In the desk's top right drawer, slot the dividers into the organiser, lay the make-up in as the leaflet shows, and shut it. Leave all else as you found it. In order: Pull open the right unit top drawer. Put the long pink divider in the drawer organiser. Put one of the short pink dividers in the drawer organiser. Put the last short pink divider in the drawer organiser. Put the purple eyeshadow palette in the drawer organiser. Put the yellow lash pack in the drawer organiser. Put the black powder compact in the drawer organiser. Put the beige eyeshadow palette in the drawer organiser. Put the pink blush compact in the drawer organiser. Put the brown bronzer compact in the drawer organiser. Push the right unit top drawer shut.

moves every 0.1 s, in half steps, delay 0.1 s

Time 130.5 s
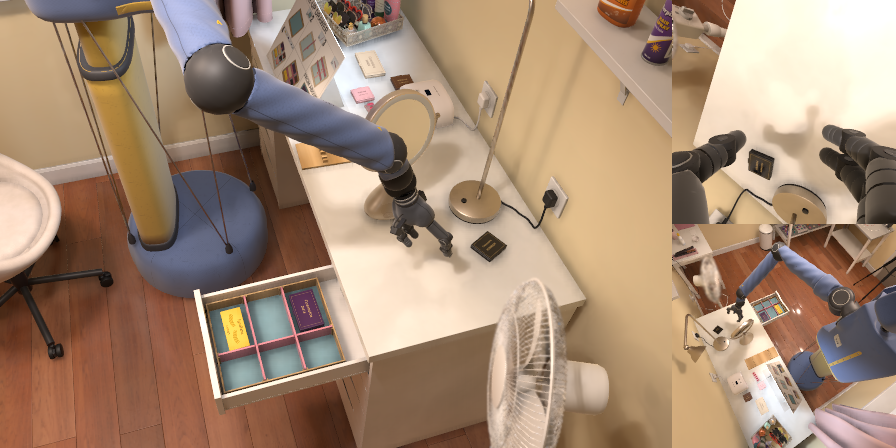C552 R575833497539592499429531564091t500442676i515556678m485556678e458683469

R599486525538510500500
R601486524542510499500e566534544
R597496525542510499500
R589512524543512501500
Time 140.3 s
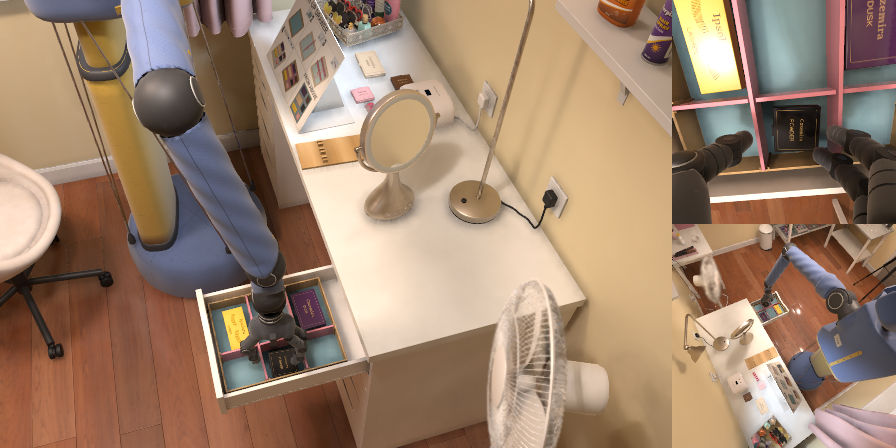C552 R476881440501600495599499514082t500450677i515562678m485548678e437691463

R504458524498476498500i500520498m500510500
R506444550495464495500i500512498
R504440574492458491500t500498500i500494501
R507444592488458490500i500487501
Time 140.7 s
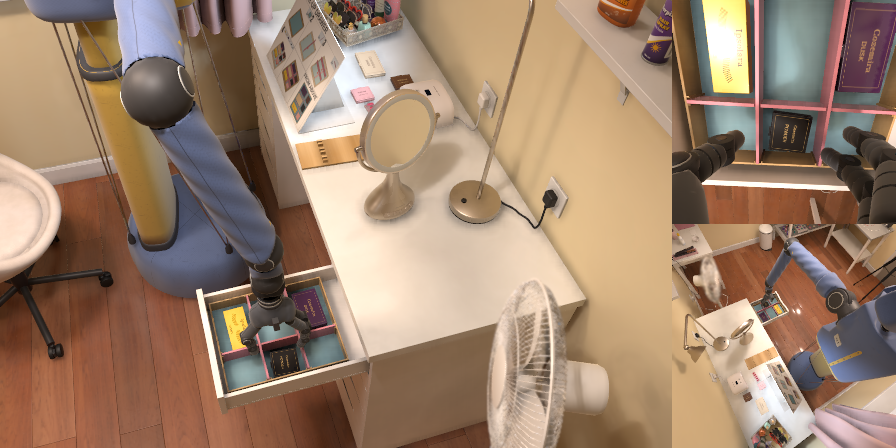C552 R478872447506600492594498534107t500440677i515581677m485558678e434684461

R508452600488460490500i500486501
R511458606488464490500i500489500
R512464603488466488500i500491500
R513466605488468488500i500493500
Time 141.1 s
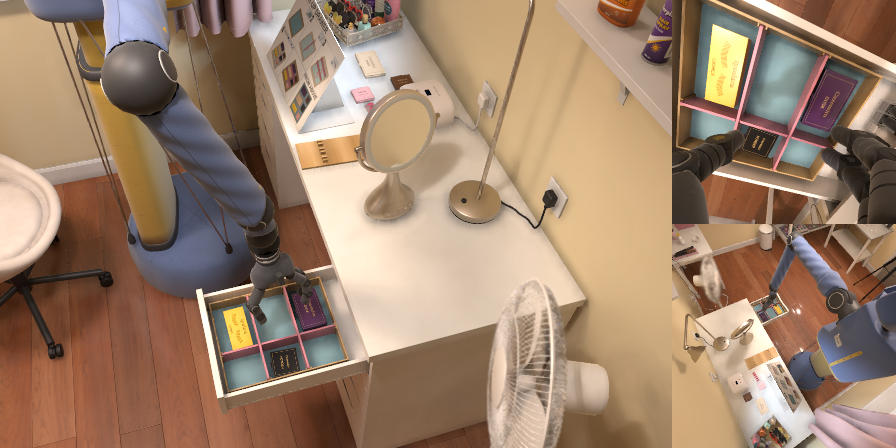C552 R480862468517598486580495560100t500439677i515565678m485559678e429675459

R513468605488470490500
R515470605489470492500
R515470607489470492500
R517470605489472492500
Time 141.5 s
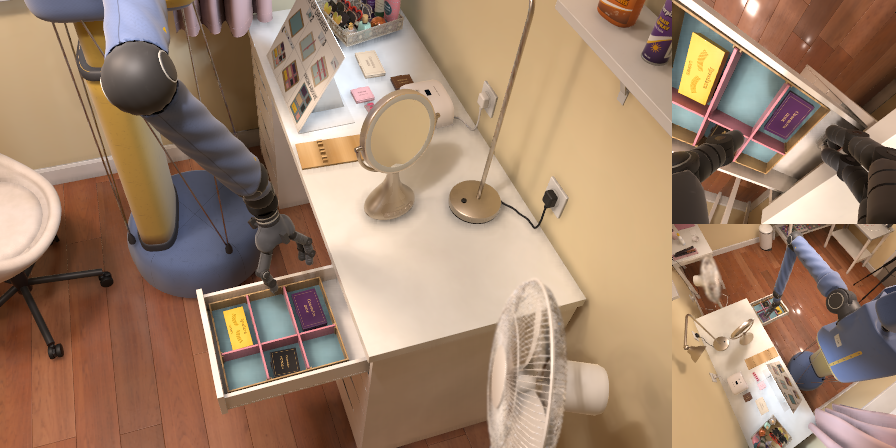C552 R484855491527595482563497578097t500439677i515560678m485559678e428675459

R519470604491472493500
R523472604493472495500e524524508
R525470605493472495500
R530468609493472495500
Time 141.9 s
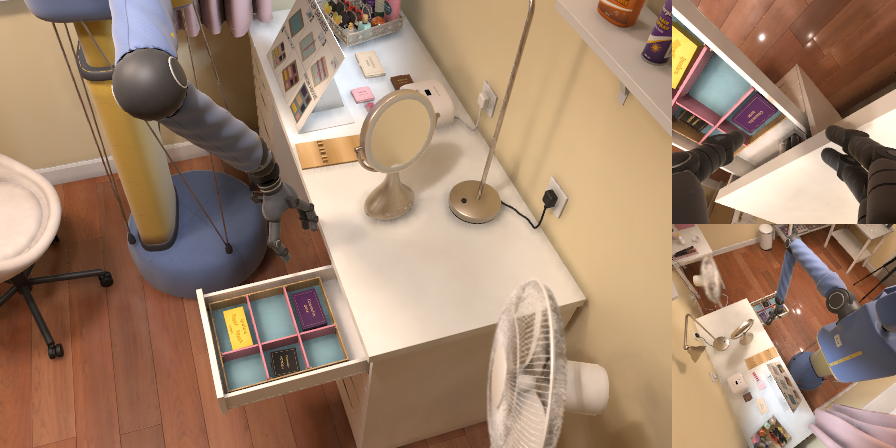C552 R488849512535592482546500589097t500439677i515560678m485559678e432679460

R529470607493472497500
R532474600496472499500
R536474600496472501500
R538474597496472501500
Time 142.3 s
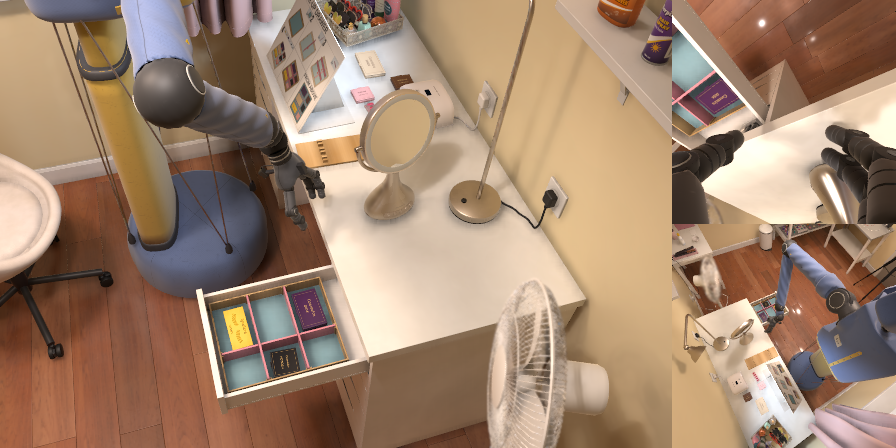C552 R496843535540591486526504597097t500439677i515560678m485559678e438686462

R544474600496472501500e548530521
R546476598498472500500e553528526
R550478595498472500500
R552480595496470503500
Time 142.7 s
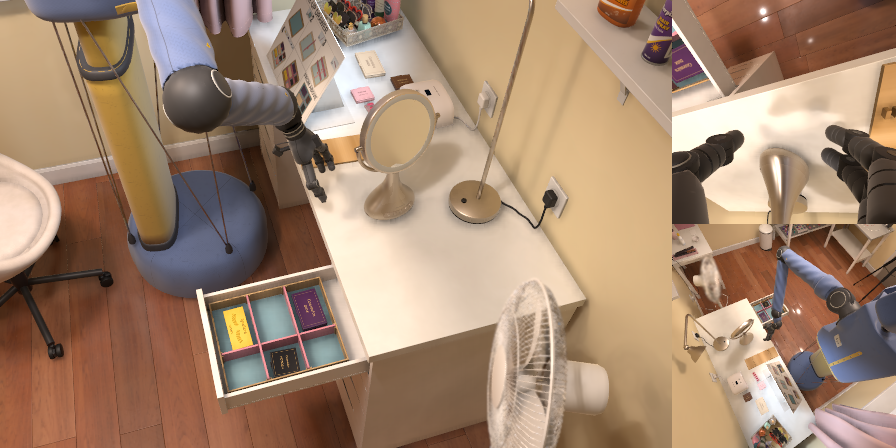C552 R506838557542591492504506600097t500439677i515560678m485559678e448693467

R555484592496470503500
R559486590496470503500
R559486590494470503500e572528545
R561488589494470503500e577524550
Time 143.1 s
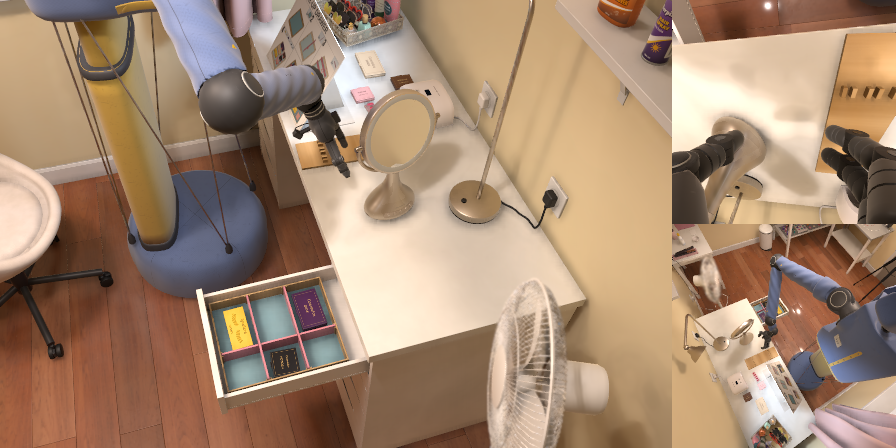C552 R518835576541591499481509598097t500439677i515560678m485559678e461701475

R563490591494468503500
R563492589495468505500
R559490590495468505500
R559492592494466503500
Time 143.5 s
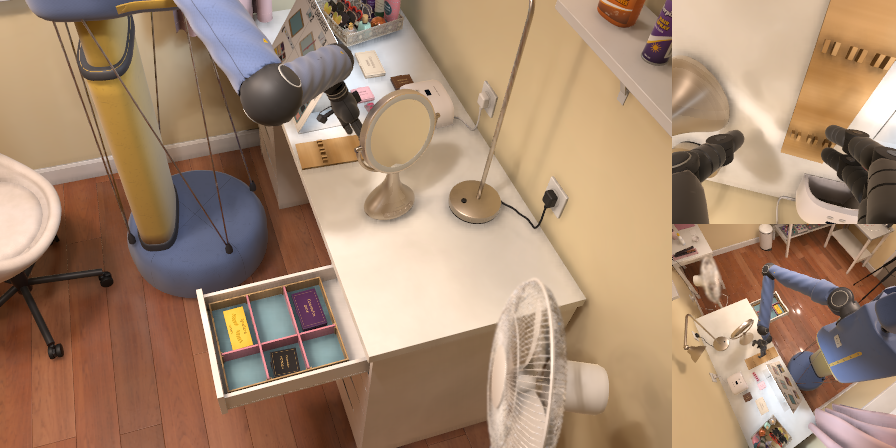C552 R532834596538592505458512590097t500439677i515560678m485559678e478707488

R557492592494466503500e571512566
R554492595494466503500e572508568
R548492600496464503500e566508570
R539492603496464503500e562508573
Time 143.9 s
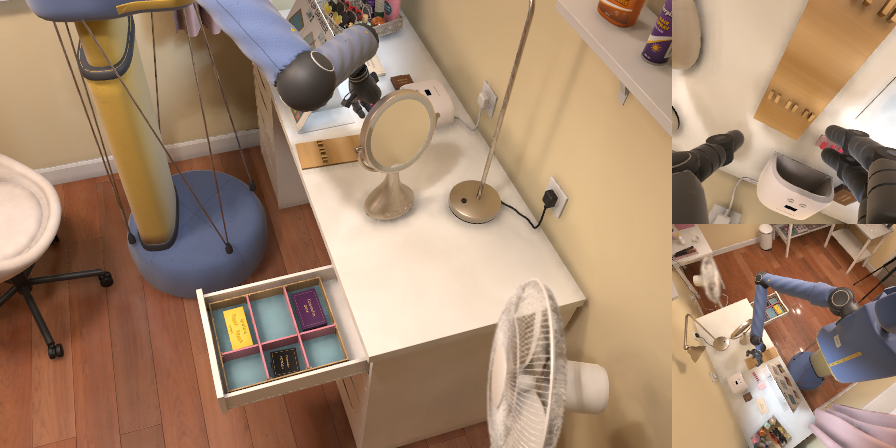C552 R544833616534593511436515575097t500439677i515560678m485559678e494710503

R531490604494464503500
R523492606494464503500
R515492607495464505500
R507490606495466505500e557500588
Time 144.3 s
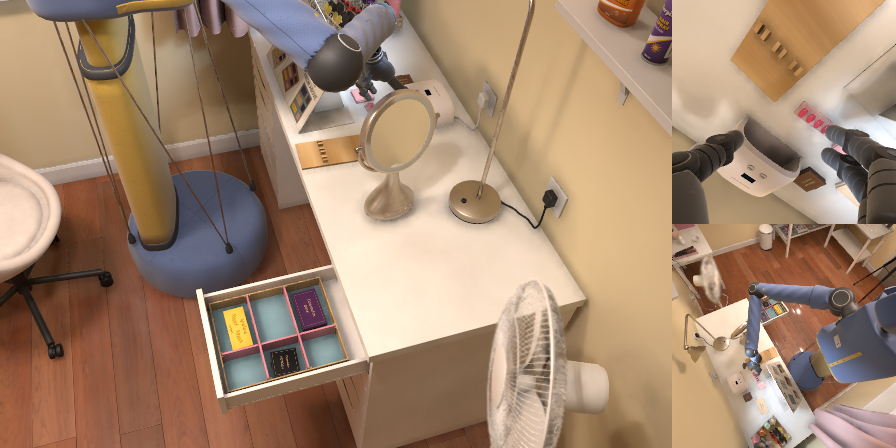C552 R551832639528595516417515553097t500439677i515560678m485559678e508712520

R501488609495466505500e556496596
R496490612493466507500
R491490609491468509500
R487492609489468510500
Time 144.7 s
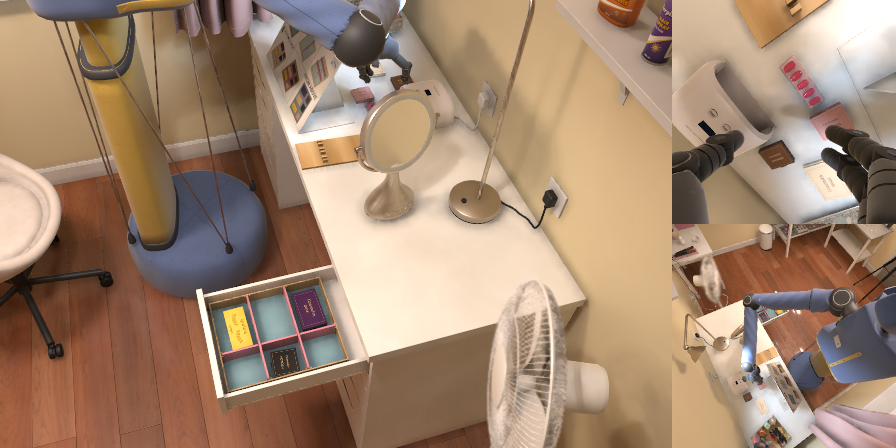C552 R551830663518597518405513529097t500439677i515560678m485559678e520712542

R485494610489468510500
R481500610490466512500e538494634
R481506606488464512500e532490635
R481516598489460510500
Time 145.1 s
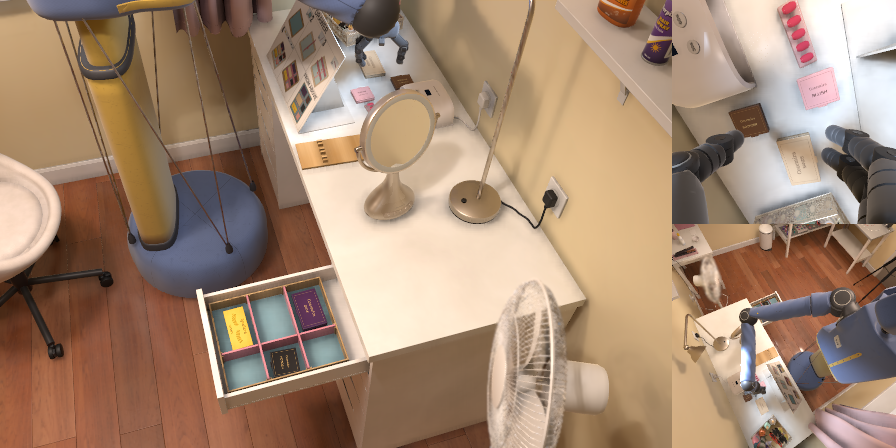C552 R547830687506599514400506504097t500439677i515560678m485559678e529712569

R481532586491456509500
R487536557497462505500
R492532528500472502500
R495520507500486500500
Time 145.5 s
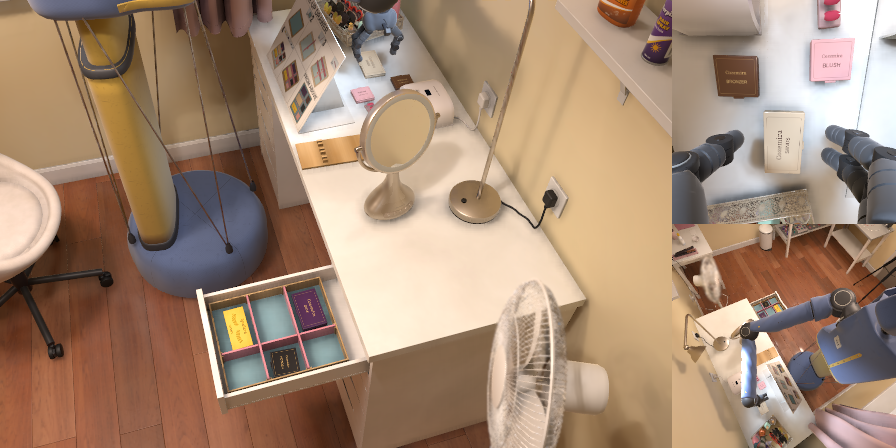C552 R544837702497600509403500474097t500439677i515560678m485559678e532713593

hold
hold
hold
hold
hold
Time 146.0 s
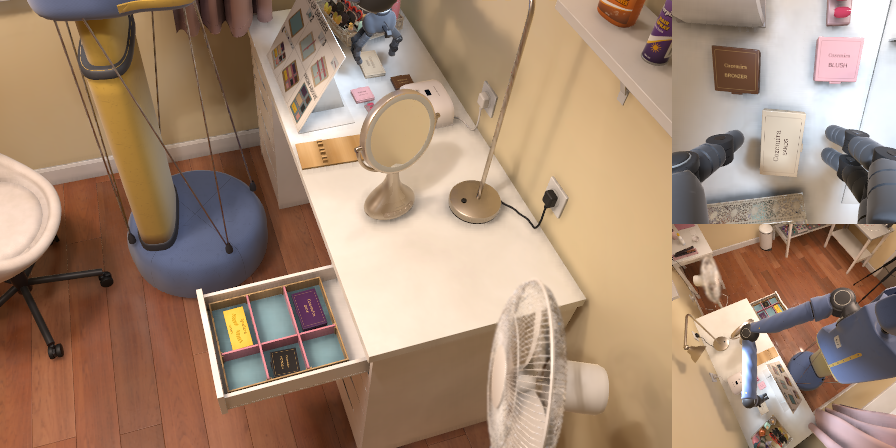C552 R544839703497600509404500470097t500439677i515560678m485559678e532714595

hold
hold
R496498501
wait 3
R499518506t500503500i500495500m500496500
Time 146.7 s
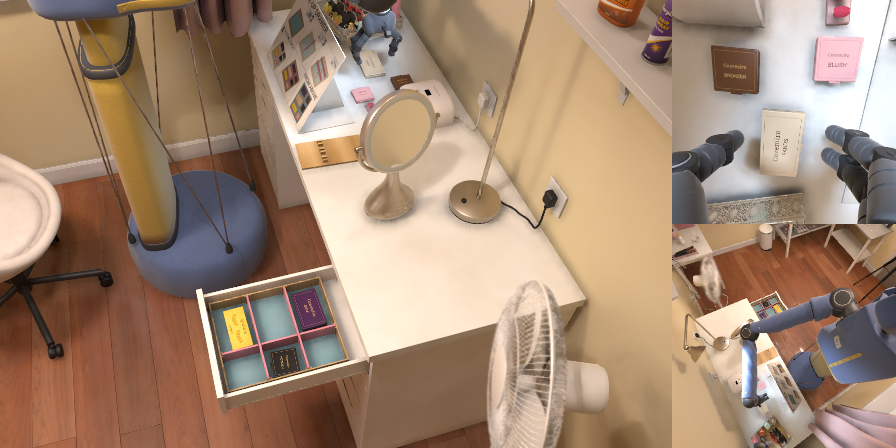C552 R544839703497600509404500471097t500439677i515560678m485559678e532714595

R498536511500504500500
R496546515t500503500m500497500
R498546514500504498500t500501500m500498500
R495542509t500506500i500493500m500494500
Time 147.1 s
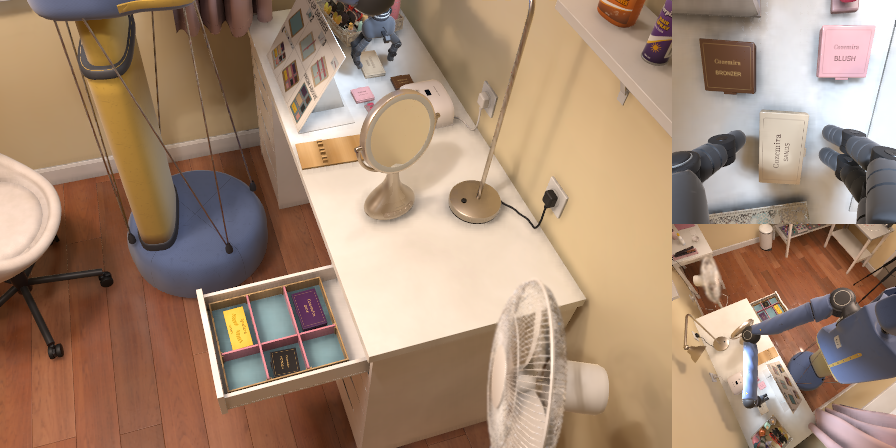C552 R544846704497600509404499472091t500442677i515556678m485555678e530718598

R497534505t500499500i500498500m500498500
R498524502502502500500t500501500i500501500m500501500
R496520501t500499500
R498510500
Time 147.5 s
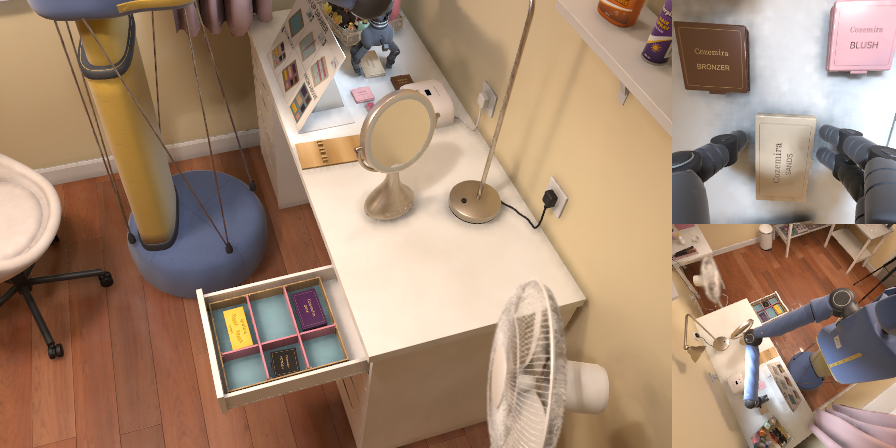C552 R544854706497600509403499474086t500443677i515553678m485553678e527723601

Ri500502501
hold
R496504503
Rt500504500i500495501m500496500
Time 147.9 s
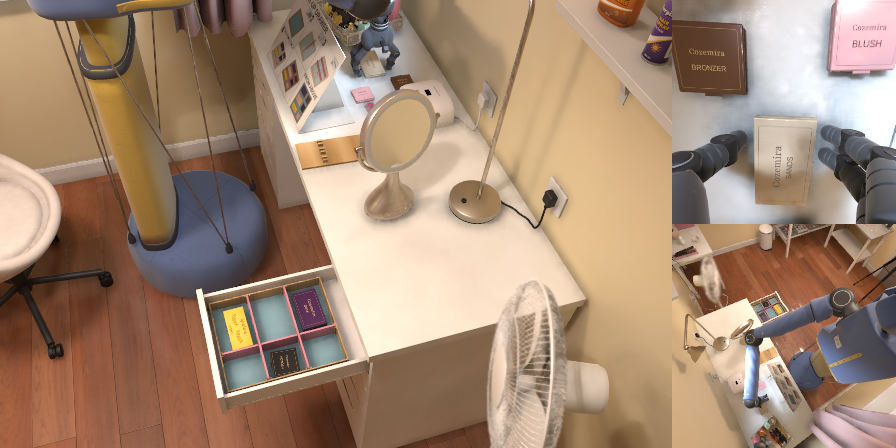C552 R544855705496600509403499474088t500444677i515554677m485554678e527723601

Rt500512500i500488501m500488500
R496502503m500488500
Rt500501500i500498501m500499500
Rt500507499i500491500m500495500
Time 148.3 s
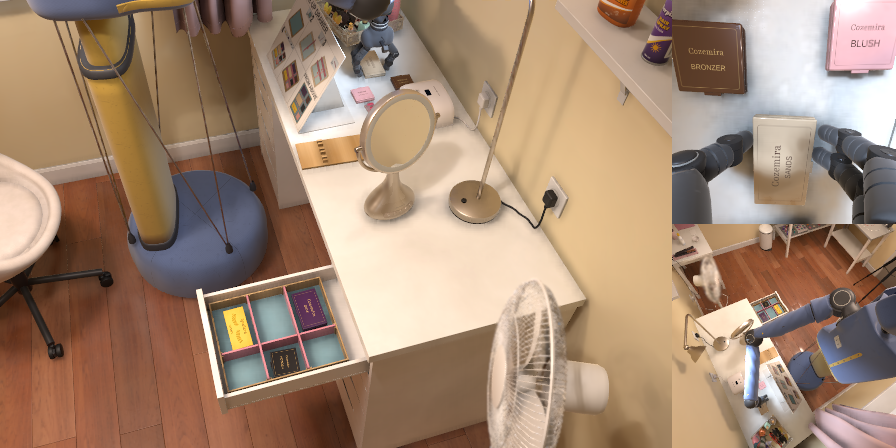C552 R543855705496600509403499474074t500452677i515550678m485546678e527723602

Rt500516497i500485498m500488498
Rt500523496i500480498m500482498
R500498500t500520496m500482497
R501476492501500496500t500523495i500480498m500478496
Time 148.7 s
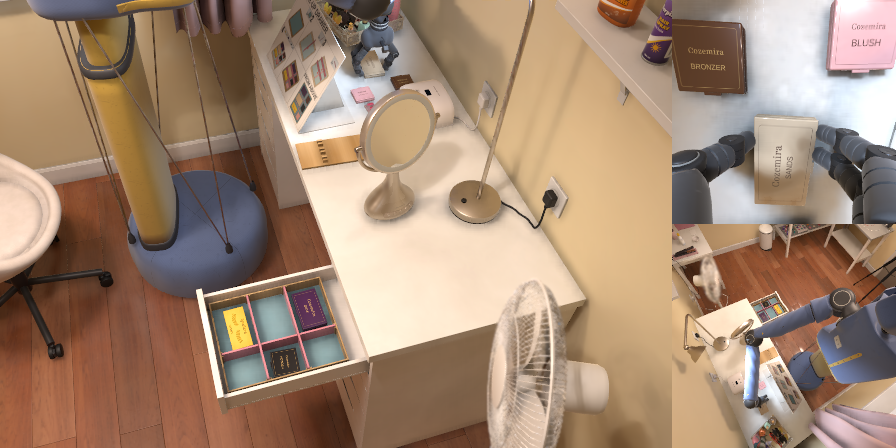C552 R543855706496600509403499474069t500455676i515547677m485546678e527723602

R505452481501500492500
R513432457500502490500
R520426434502502488500e519450418
R523430419504504485500
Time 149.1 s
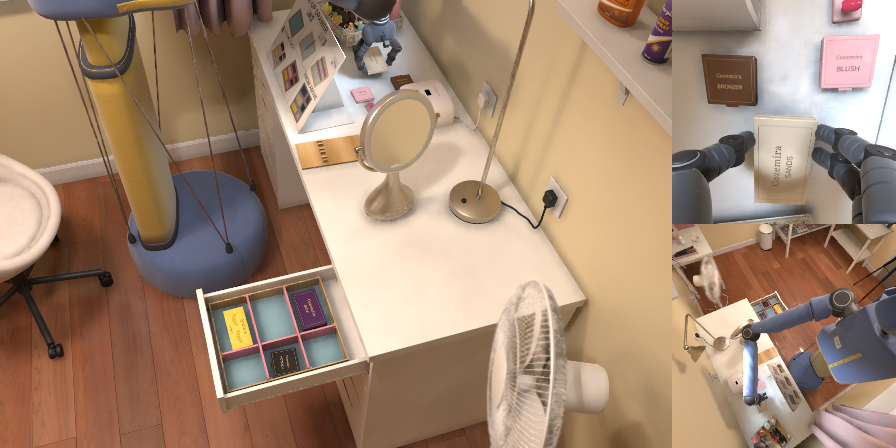C552 R546845698503600509403505475069t500454676i515546678m485546678e530718593

R522438411504504485500
R520448408504504485500
R521452403503504483500
R516458398503504483500
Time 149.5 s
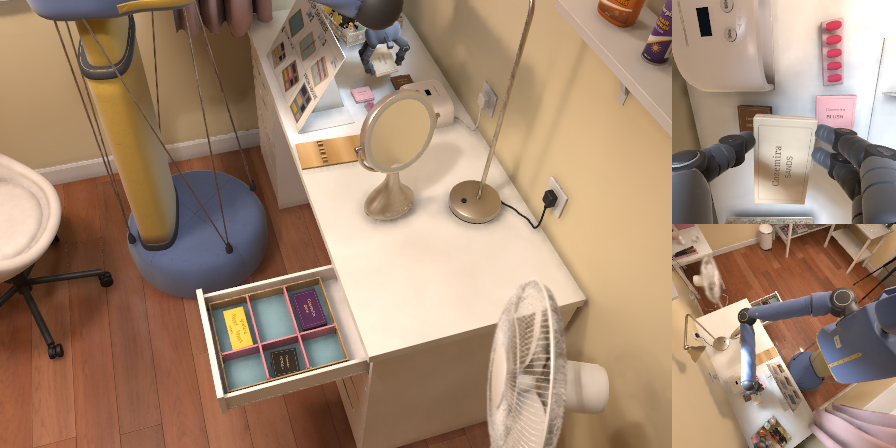C552 R552832679515598512404518479068t500454676i515546678m485546678e531709570

R512464397504504485500e476468388
R506470396502504486500
R502474396500504486500
R493480392498504486500
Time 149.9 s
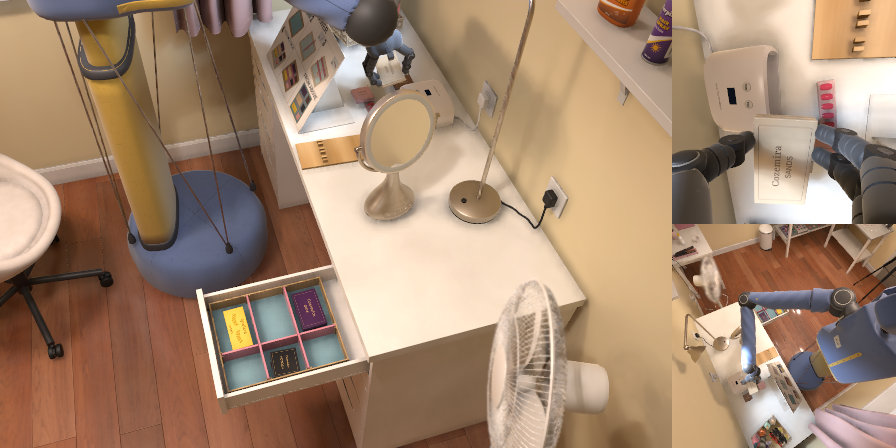C552 R554825655527595513406529482068t500454676i515546678m485546678e526702545

R487484393498504486500
R479492394496502486500e450482405
R473496395494502487500
R467498398492504489500
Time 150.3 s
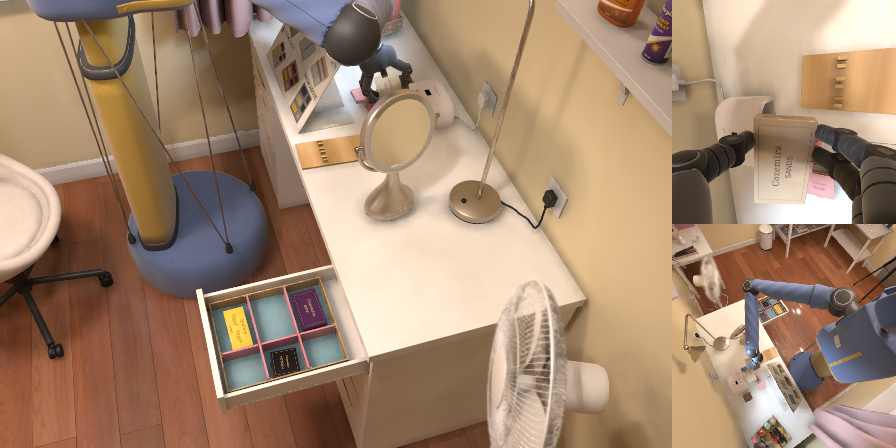C552 R552823632537592511409539483068t500454676i515546678m485546678e516698523

R461502395491504491500
R458504401491502491500
R452504404491502493500e442484428
R446506403489502496500
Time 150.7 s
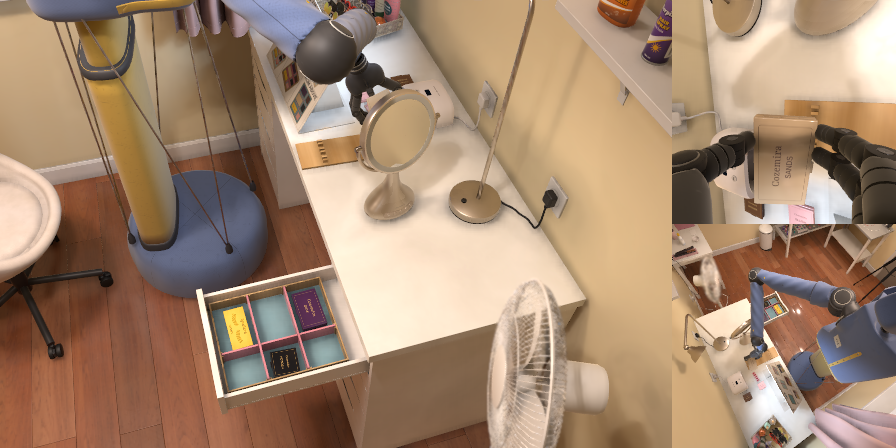C552 R544824609544590504412544482068t500454676i515546678m485546678e504696506

R446506405489502498500
R443510408489502498500
R441508408490502500500
R439508409488500502500e434480442
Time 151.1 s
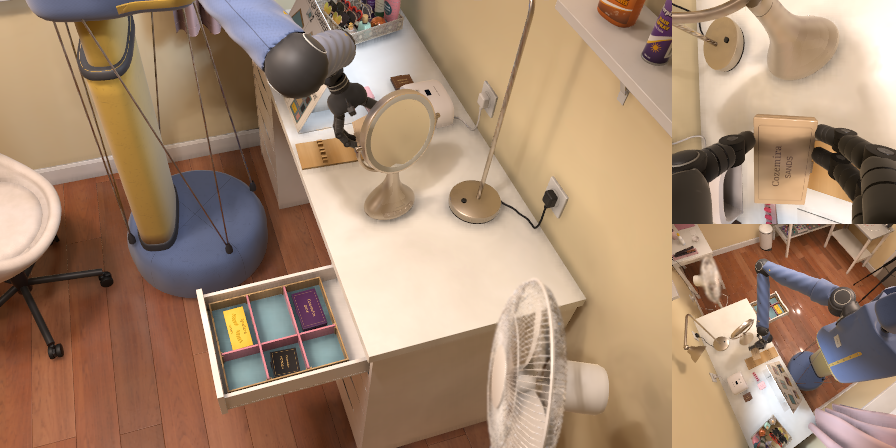C552 R532826587545589496412544480068t500454676i515546678m485546678e490693492

R437508409488500502500e432478444
R437508411488500502500e429480447
R437508411490500504500e423478450
R437510411491500506500e423474448
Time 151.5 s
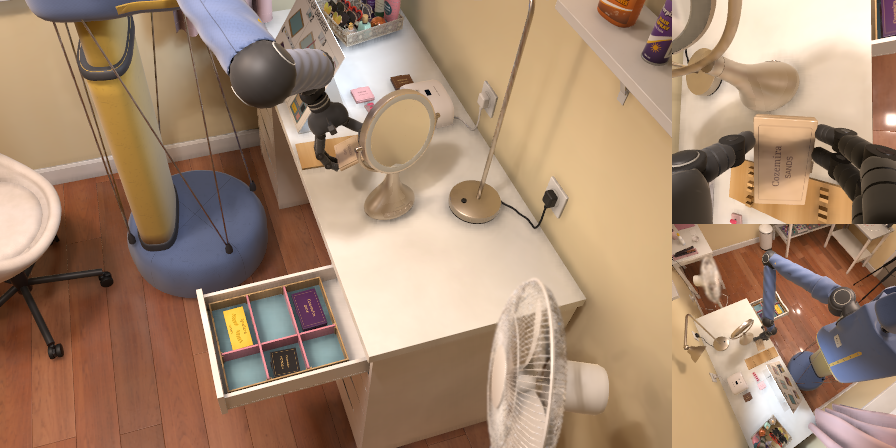C552 R519828567544589489412540476068t500454676i515546678m485546678e476689480

R439510411491500506500e421474452
R443510410491500508500e422474456
R442512406493500509500e418470458
R445514408495500509500e419468460
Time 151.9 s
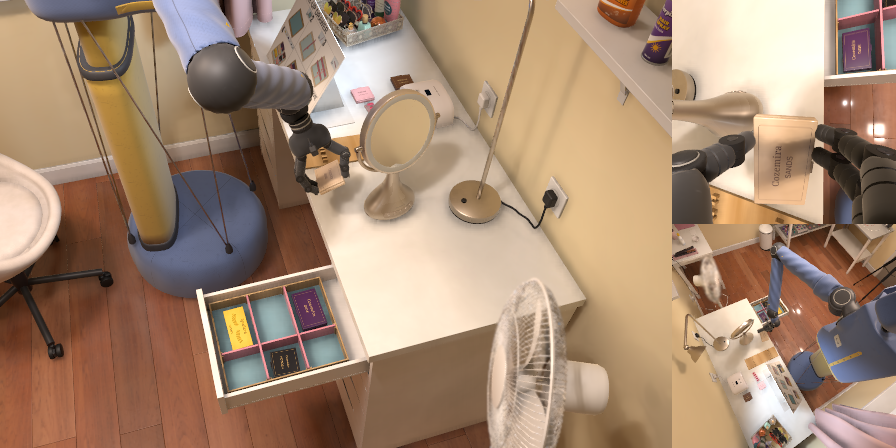C552 R506831546539590483410534474068t500454676i515546678m485546678e460684470

R447514407493498509500e424470466
R449514407494498511500e431470473
R449516407496500513500
R450518405498500512500
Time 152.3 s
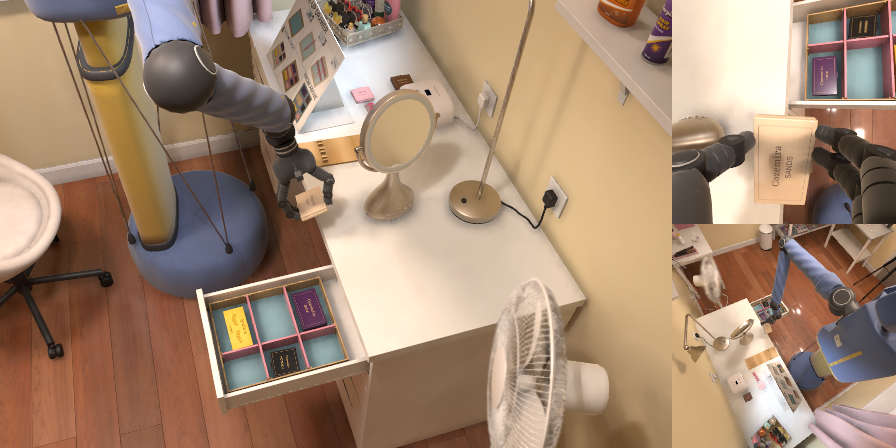C552 R495836525532592479408526472068t500454676i515546678m485546678e444677463

R453518406498498512500
R454520402496500513500
R454522400496500513500
R458524403496500513500
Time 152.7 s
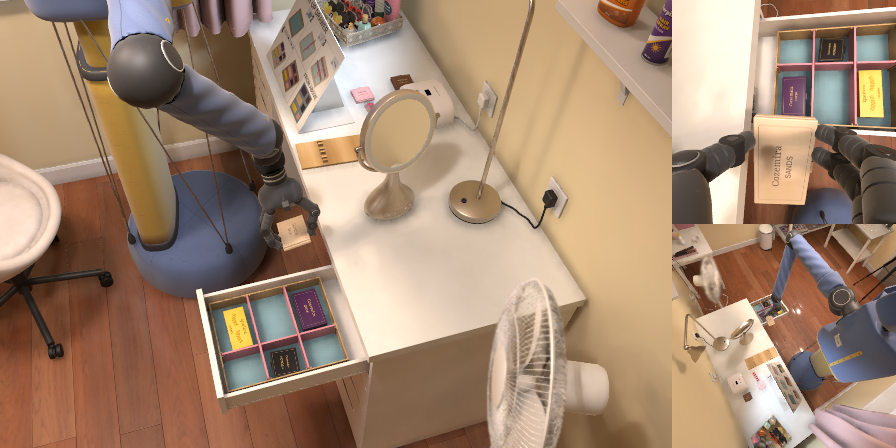C552 R485841504523595477406516471068t500454676i515546678m485546678e432672459

R458526405496500515500
R459532407496502515500
R461538407496502513500
R464548417494500511500
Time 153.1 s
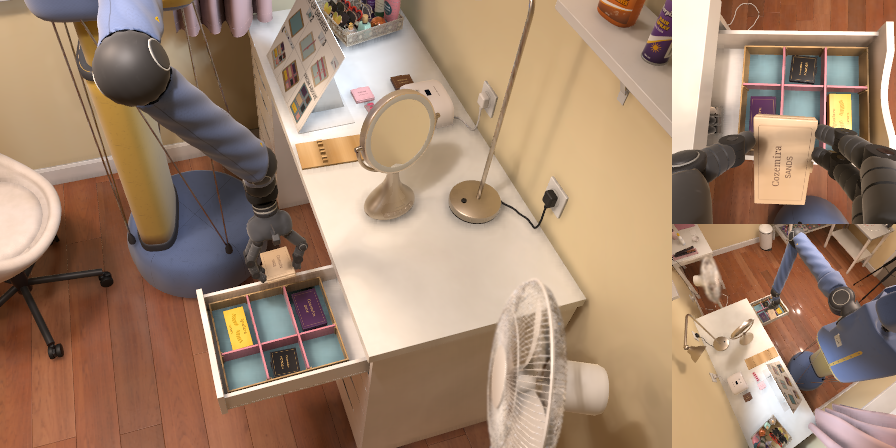C552 R476849482513596475405506471068t500454676i515546678m485546678e427670458

R470554428493500509500
R481550455495502507500
R490542477496502503500
R493522495
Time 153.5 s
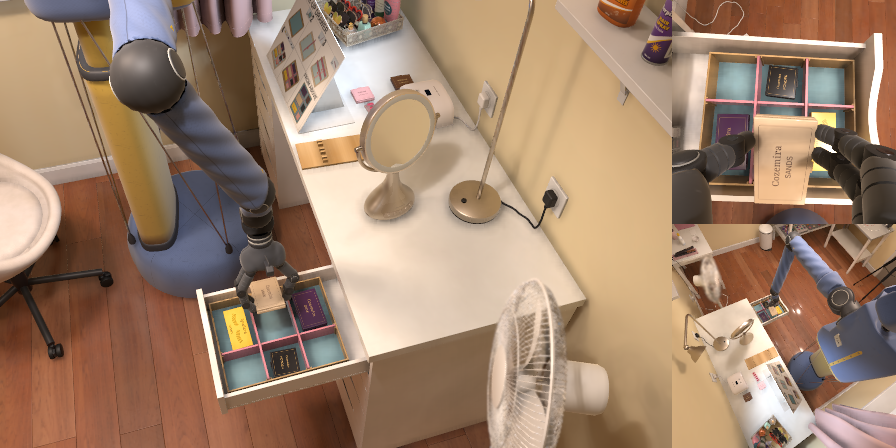C552 R471861469507596472404499471068t500454676i515546678m485546678e432674459

R496504501
hold
hold
hold
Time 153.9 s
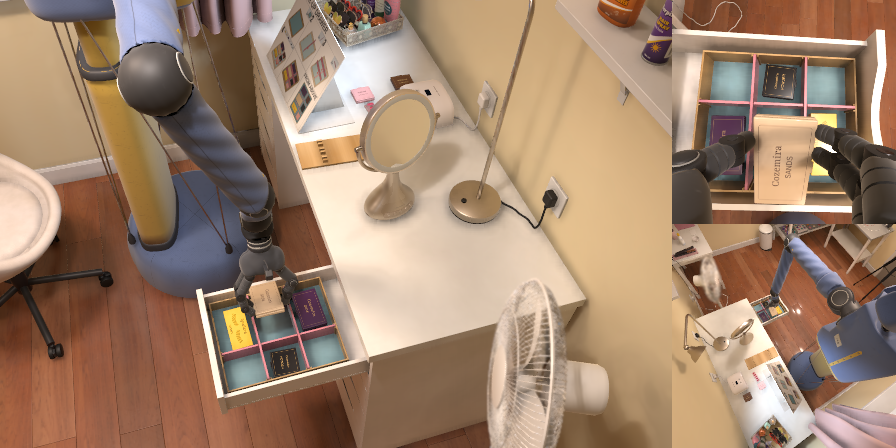C552 R470863468508595471404499472068t500454676i515546678m485546678e434677460

hold
R500496502
hold
hold
hold
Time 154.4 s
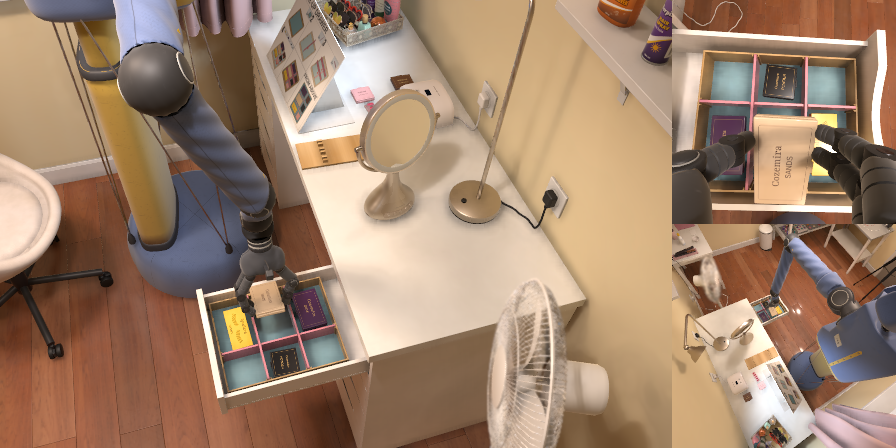C552 R471863468507595471404499471068t500454676i515546678m485546678e434677460

R503514504500498500500
R507534505
R509546505
R509546503
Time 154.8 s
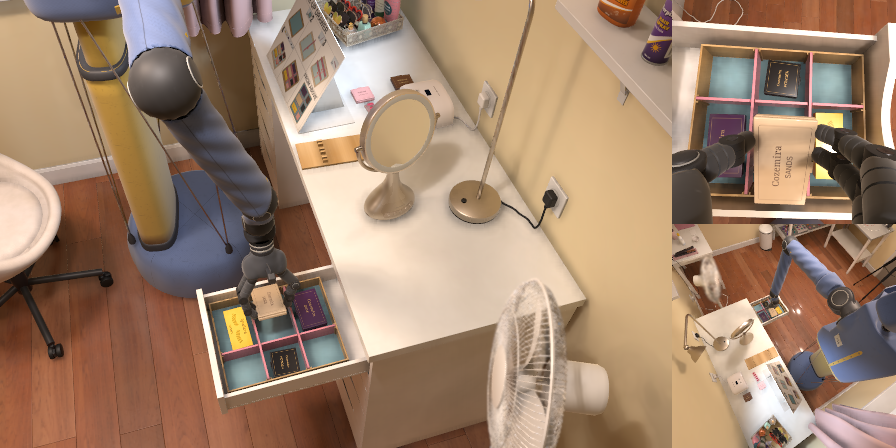C552 R472868469508595471404499471068t500454676i515546678m485546678e438680461

R507540503498498500500
R502530502
R500520502
R498514502
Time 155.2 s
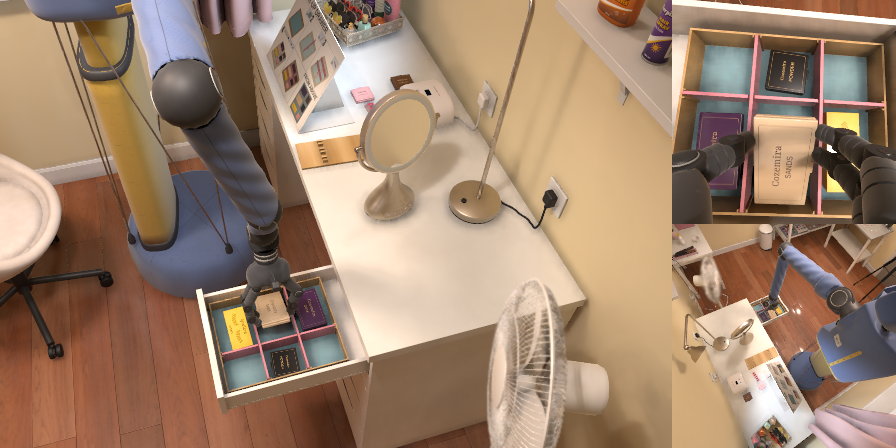C552 R473877469507595471405498470068t500454676i515546678m485546678e445688465

R498506502
hold
hold
hold
R498498502t500512499i500491499m500489499
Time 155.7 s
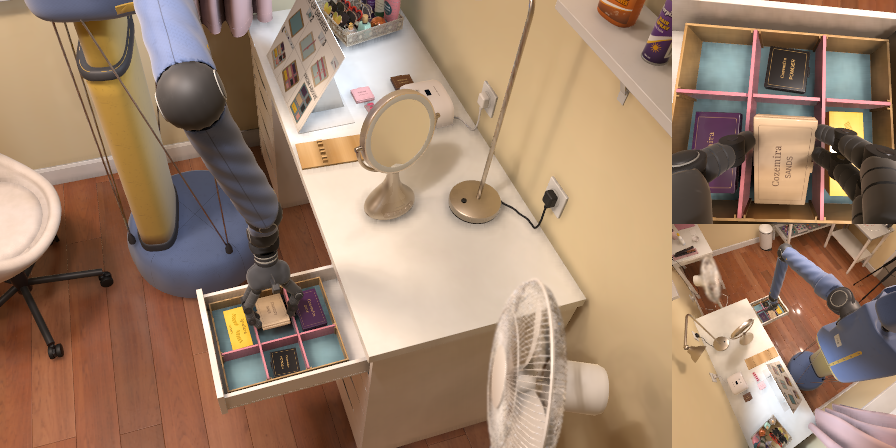C552 R473879469508595471405498470068t500454676i515546678m485546678e446690466

Rt500501500i500499500m500499500
Rt500499500i500501500m500501500
Rt500498500i500503500m500503500
Rt500497500i500504500m500504500
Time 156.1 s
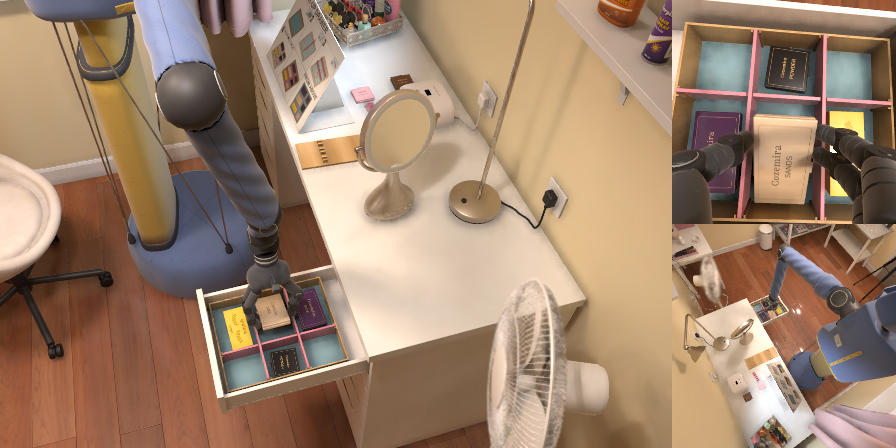C552 R473879469508595471405498470072t500452676i515547678m485547678e446690466

Rt500497500
Ri500502500
R498496500
Rm500503500
hold
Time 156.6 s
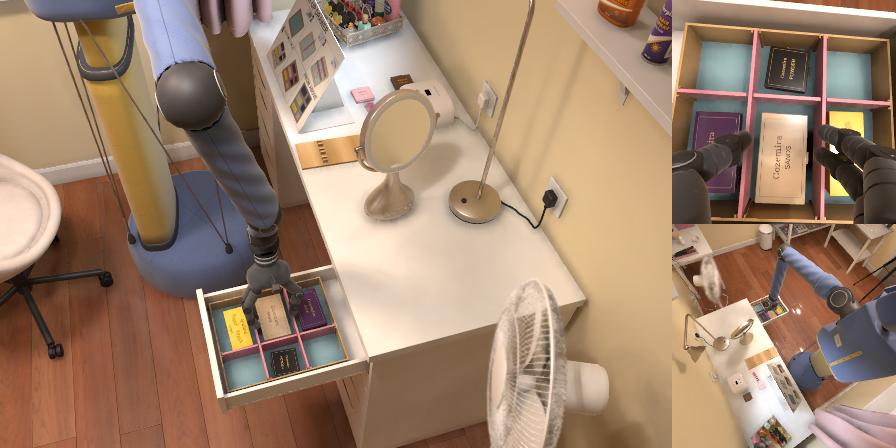C552 R473879469507595471405498470078t500449676i515550678m485549678e446690466

Rm500503500
Rm500503500
hold
R499484506502506498500t500495500i500504500m500508500
R500462512507518493500m500509500
R503440530510532486500m500504500
R505428554511540480500m500499500
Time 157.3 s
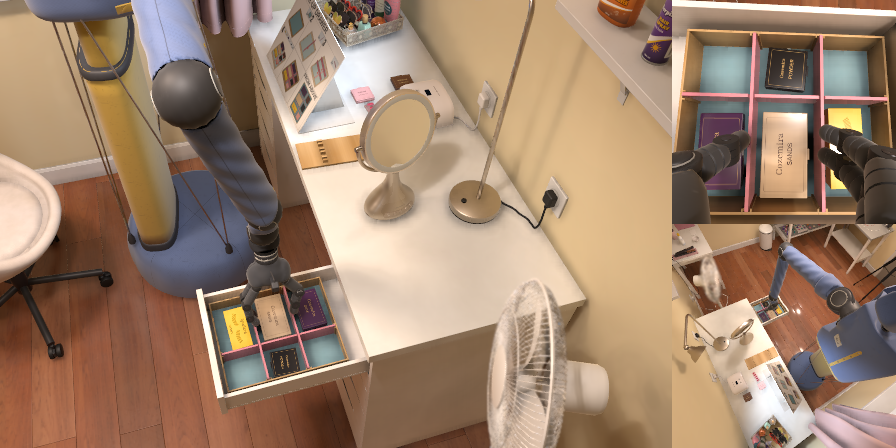C552 R474876470508596472403501476086t500446677i515553678m485556678e444687464

R510426577510542476500
R514432587510540474500
R515440593510538474500
R517444596510538474500
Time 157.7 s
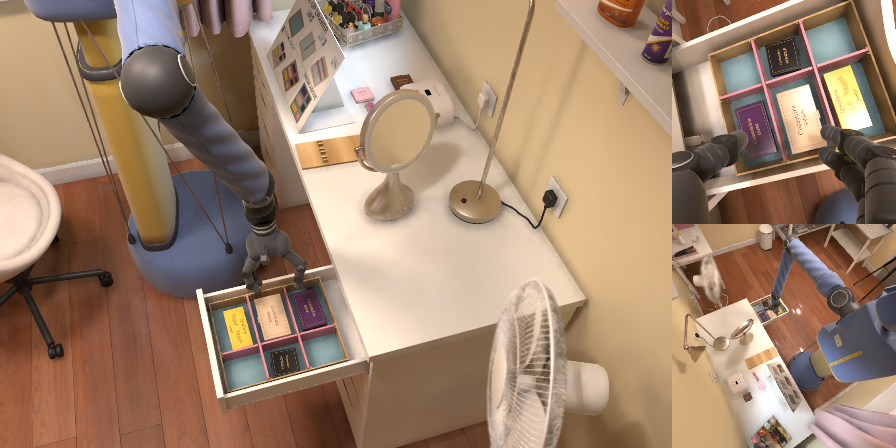C552 R476860485516596476402518507088t500444676i515554678m485555678e434678460

R519444596512538474500
R521442596516536473500
R523442594518536473500
R525440591520536474500
